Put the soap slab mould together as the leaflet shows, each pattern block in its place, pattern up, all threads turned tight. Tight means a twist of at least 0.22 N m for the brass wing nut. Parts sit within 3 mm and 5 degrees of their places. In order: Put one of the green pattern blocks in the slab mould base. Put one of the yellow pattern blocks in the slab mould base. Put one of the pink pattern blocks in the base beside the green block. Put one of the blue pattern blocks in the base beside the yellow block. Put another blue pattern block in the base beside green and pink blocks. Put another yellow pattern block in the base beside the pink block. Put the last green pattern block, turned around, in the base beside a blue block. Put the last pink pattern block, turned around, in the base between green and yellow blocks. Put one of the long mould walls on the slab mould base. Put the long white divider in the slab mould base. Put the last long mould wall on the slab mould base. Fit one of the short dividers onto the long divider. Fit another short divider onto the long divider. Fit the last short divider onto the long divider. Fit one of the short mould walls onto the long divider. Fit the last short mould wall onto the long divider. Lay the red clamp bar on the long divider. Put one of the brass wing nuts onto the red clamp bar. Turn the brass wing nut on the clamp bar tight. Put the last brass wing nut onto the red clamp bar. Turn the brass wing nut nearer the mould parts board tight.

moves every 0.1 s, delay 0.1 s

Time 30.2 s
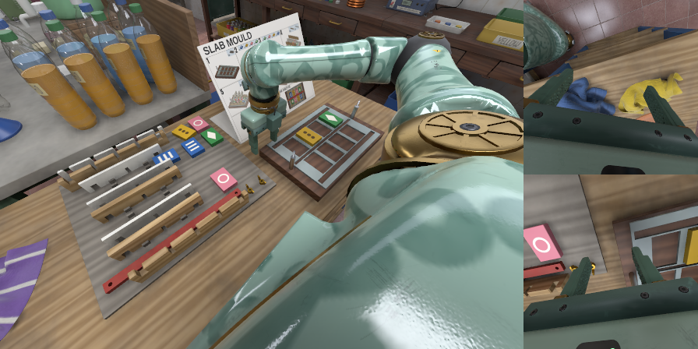C554 R496601346500600500573499568063e568546351 L382579146500600500403500477110e447522112 E452554

R448507468
R453511472499501500500
R465514478
R476515485
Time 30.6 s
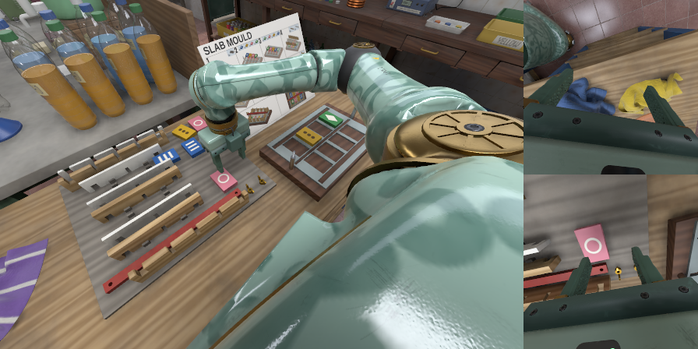C554 R476605334501600500574499567063e546551354 L382579146500600500403500477110e447522112 E452554

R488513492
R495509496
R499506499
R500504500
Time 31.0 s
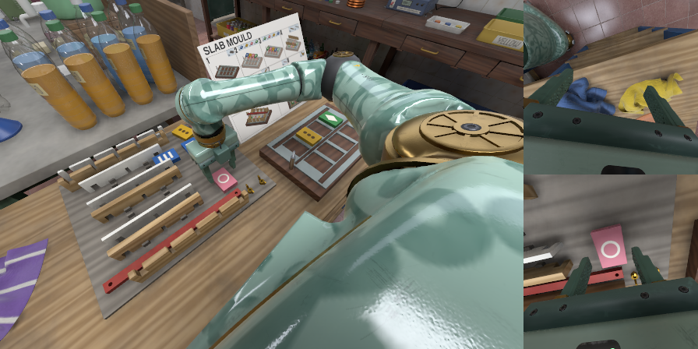C554 R473610332501600499574500567063e541554354 L382579146500600500403500477110e447523112 E452554

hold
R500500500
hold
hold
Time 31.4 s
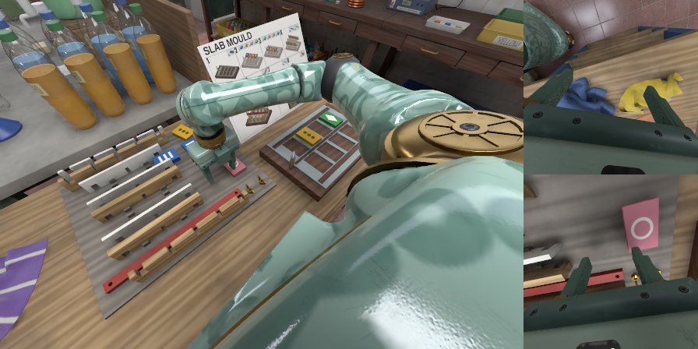C554 R472610332500600499574500567063e541555353 L382579146500600500403500477110e447523112 E452554

hold
R501497502500495500500
R502494504500488500500
R503493506500482500500
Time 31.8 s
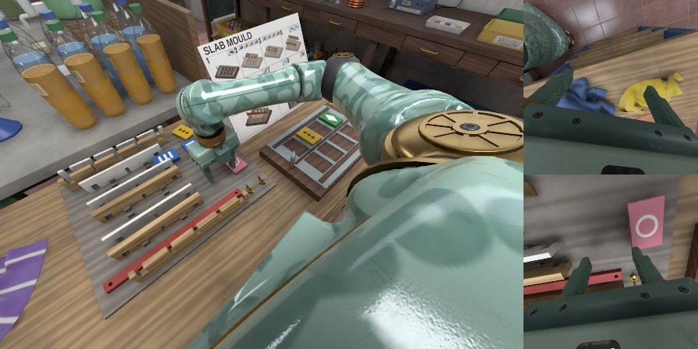C554 R473609333500600500568500573063e542554354 L382579146500600500403500477110e447523112 E452554

R504495507500477500500
R504496509500472500500
R504497510500469500500
R505498510500469500500
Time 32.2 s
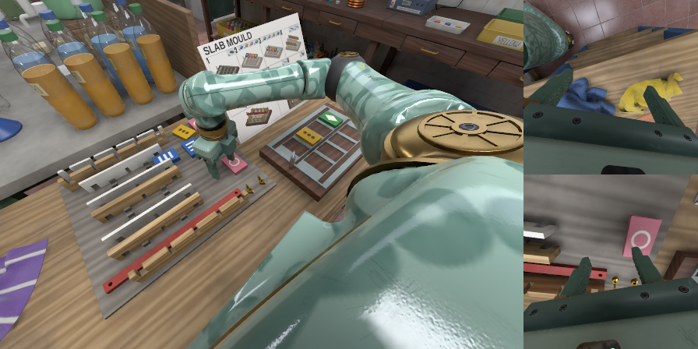C554 R474607337500600500534500594063e544554354 L382579146500600500403500477110e447523112 E452554

R505499510500469500500
R504500510500468500500
R504500510500468500522e506507497
R505501510500468500500
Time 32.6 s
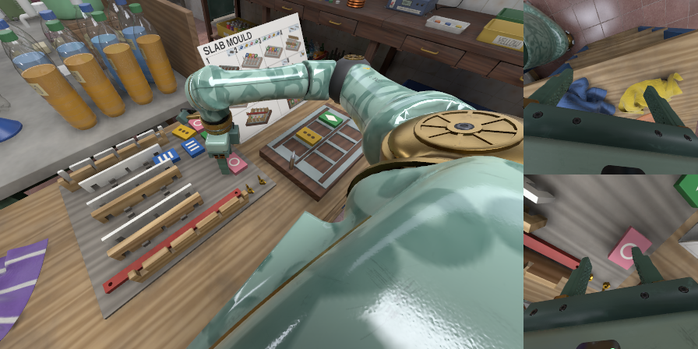C554 R476608341500600500487500599077e547557353 L382579146500600500403500477110e447523112 E452554

R505502510500469500500
R504503509500471500500
R504503508500474500500
R503503507500480500500
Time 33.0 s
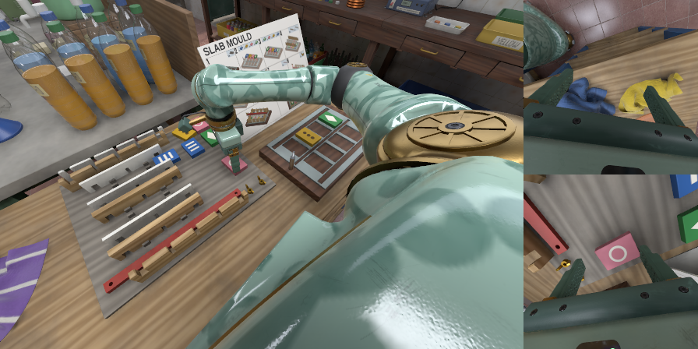C554 R478609345500600500446500584085e549559352 L382579146500600500403500477110e447523112 E452554

R502503505500485500500
R501503502500490500500
R501502501500495500500
R501501501500498500500
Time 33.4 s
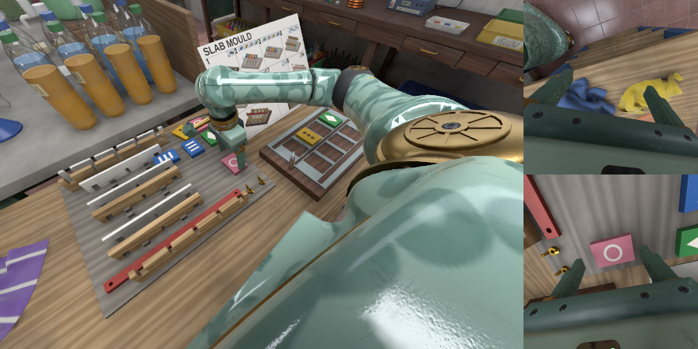C554 R478610347500600500433500574085e550560352 L382579146500600500403500477110e447523112 E452554

R501501501500499500500
R500501500
hold
hold
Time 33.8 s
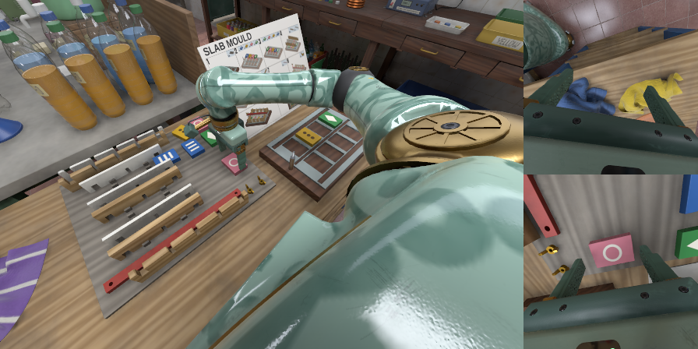C554 R478611347500600500432500574085e550560352 L382579146500600500403500477110e447523112 E452554

hold
R502507502500499501500
R503515504
R502518503500499500500
R501515501
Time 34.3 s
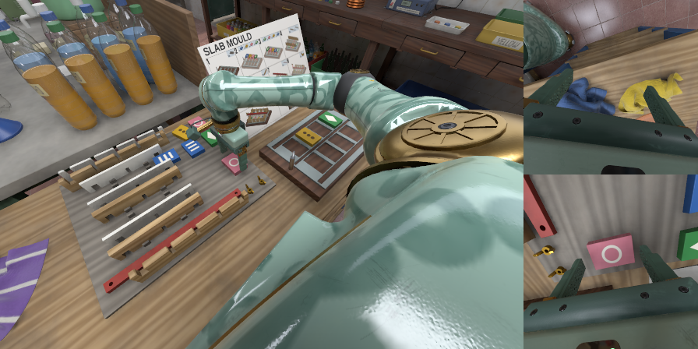C554 R479615348500600500432500573085e551563351 L382579146500600500403500477110e446523112 E452554

R500509500
hold
hold
R500499500501500500473
